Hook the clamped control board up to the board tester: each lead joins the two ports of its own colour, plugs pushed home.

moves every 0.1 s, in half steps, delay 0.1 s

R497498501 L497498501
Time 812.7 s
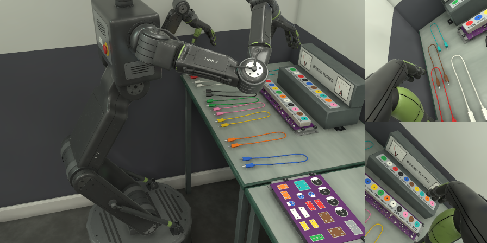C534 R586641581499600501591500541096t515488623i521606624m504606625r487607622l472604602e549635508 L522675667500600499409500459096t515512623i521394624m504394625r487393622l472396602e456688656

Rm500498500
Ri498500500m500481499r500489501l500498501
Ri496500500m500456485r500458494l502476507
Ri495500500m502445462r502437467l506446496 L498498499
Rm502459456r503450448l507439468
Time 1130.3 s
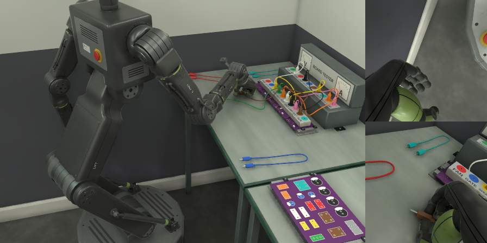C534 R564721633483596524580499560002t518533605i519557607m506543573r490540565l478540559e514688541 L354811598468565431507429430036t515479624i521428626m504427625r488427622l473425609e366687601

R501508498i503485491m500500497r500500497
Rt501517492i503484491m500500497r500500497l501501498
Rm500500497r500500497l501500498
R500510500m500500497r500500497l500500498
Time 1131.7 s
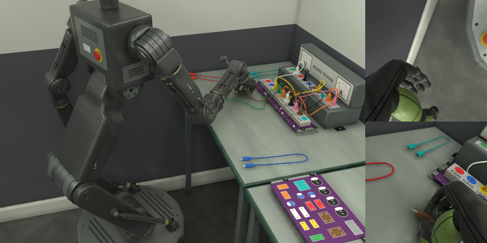C534 R564718632484596523580499560000t518535605i518557608m506544563r490541557l478542551e515687541 L354811598468565431507429430036t515479624i521428626m504427625r488427622l473425609e366687601

R532434468485492479500r500501499
R535438463480490475500r500501499
R537444464479488473500t500504498i501495497
R537446464479488473500t500503499i501496498
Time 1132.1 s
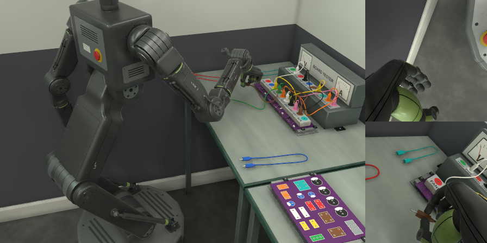C534 R572703624500600509575494566001t518535606i519557608m506545563r490543556l478542551e524682538 L354811598468565431507429430036t515479624i521428626m504427625r488427622l473425609e366687601

R535446463479488473500
R536446461479488473500
R535448463479490473500t500505498i500495498
R535448463479490473500
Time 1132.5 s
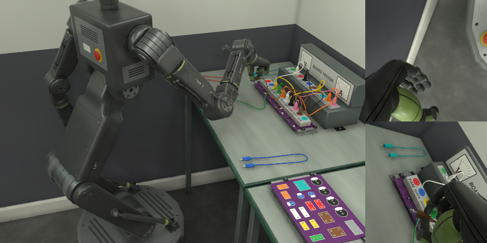C534 R581692616521598495567489573001t518534606i519557608m506545563r490543556l478542551e531676533 L354811598468565431507429430036t515479624i521428626m504427625r488427622l473425609e366687601

R537448464479488473500
R539452465479488473500
R541456469479488473500
R552472478479488473500
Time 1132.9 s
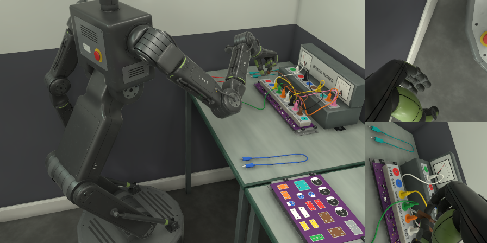C534 R590681607542589484558488581001t518535606i518557608m506545563r490543556l478542551e536670529 L354811598468565431507429430036t515479624i521428626m504427625r488427622l473425609e366687601

R563484490480488471500
R569496499480490471500i501494497
R570500502479490473500t500506497i501493496
R572502503479488473500t501507497i502492496
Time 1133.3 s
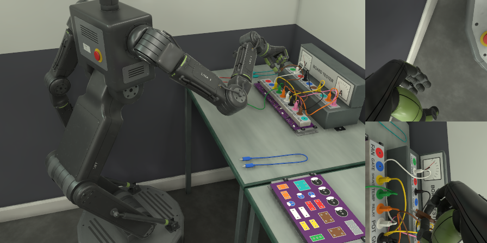C534 R604678605561575475549489587001t518535606i518556608m506545563r490543556l478542551e540666528 L354811598468565431507429430036t515479624i521428626m504427625r488427622l473425609e366687601

R573500501480488471500t501508496i502491495
R573502501480488471500t501509495i502490494
R572502503479488473500t500510495
R572504503481488474500
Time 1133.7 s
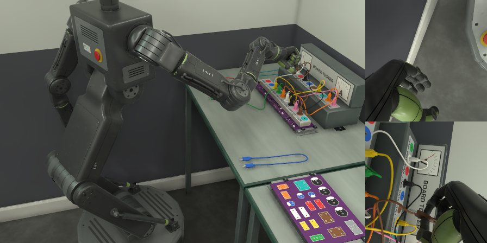C534 R621678605577556471539494592001t518535606i519556608m506545563r490543556l478542551e542662531 L354811598468565431507429430036t515479624i521428626m504427625r488427622l473425609e366687601

R569510503483488475500
R561522505485490479500t501510495
R550532508491494485500
R534534510495496490500
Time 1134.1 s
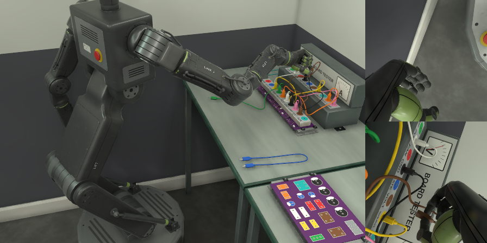C534 R636680606587539471532500595001t518535606i518556608m506545563r490543556l478542551e543661537 L354811598468565431507429430036t515479624i521428626m504427625r488427622l473425609e366687601

R523526508497496493500
R511514505t500509496
Rt500506497i502493496
Rt500505498i501494497
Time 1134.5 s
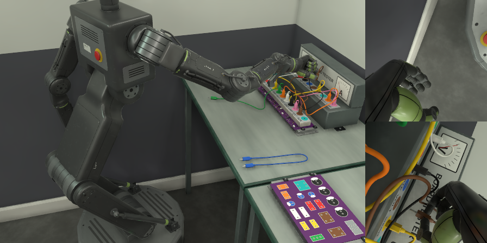C534 R641685607589534472530500595001t518534606i518556608m506545563r490543556l478542551e542661540 L354811598468565431507429430036t515479624i521428626m504427625r488427622l473425609e366687601

hold
hold
R500498500
R500500500498500499500t500508496i501492495r500500501
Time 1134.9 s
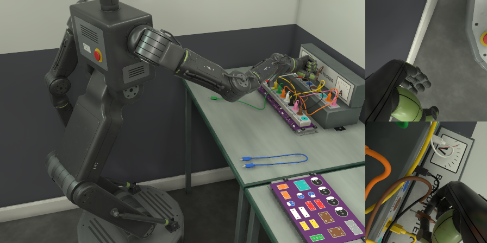C534 R640685607589535472530500595001t518534606i518556609m506545563r490543556l478542551e542661540 L354811598468565431507429430036t515479624i521428626m504427625r488427622l473425609e366687601

R499504502498500496500t500510495i502490494
R496508502497500493500
R497510501495500492500r500501499
R497510501495500492500
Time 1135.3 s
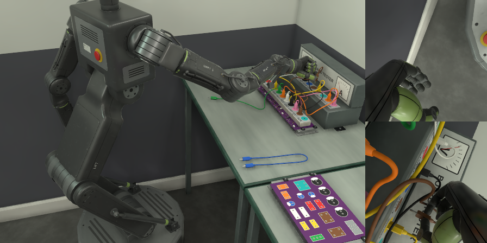C534 R640686608591531471530501595001t518534606i518556609m506545563r490543556l478542551e541662541 L354811598468565431507429430036t515479624i521428626m504427625r488427622l473425609e366687601

R496510502495500492500
R498510503495500492500
R499510502497500493500
R499510502t501512494i502488493
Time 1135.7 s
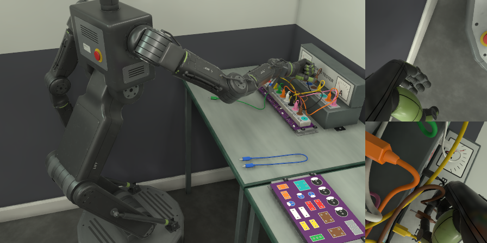C534 R640688608592525470530502595001t518534606i518556609m506545563r490543556l478542551e540664542 L354811598468565431507429430036t515479624i521428626m504427625r488427622l473425609e366687601

R499510502t501514493i503487492
R499508502t501516492i501485490
R500508500t502518490i499484489
R500506500t502517491
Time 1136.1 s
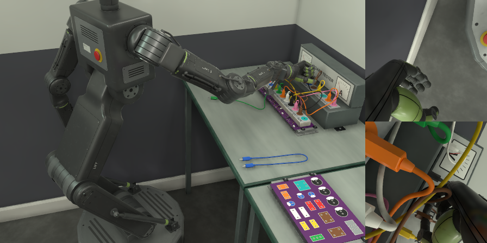C534 R640690608592524470530502595001t517535607i519556609m506545563r490543556l478542551e539665543 L354811598468565431507429430036t515479624i521428626m504427625r488427622l473425609e366687601

R499506502t502512494i502487492m500501499l500500499
R499506502
R500504500t502514493i503486491
R500504500t502516491i504484489m500500501l501500501
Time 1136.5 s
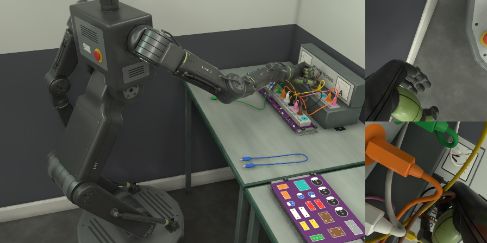C534 R640691608592524470530502595001t517535607i518556609m506546562r490543555l478542550e539665544 L354811598468565431507429430036t515479624i521428626m504427625r488427622l473425609e366687601

R500506500t502518490i504482488
R500506500t503519488i505481486
Rt503520488i505480485
hold
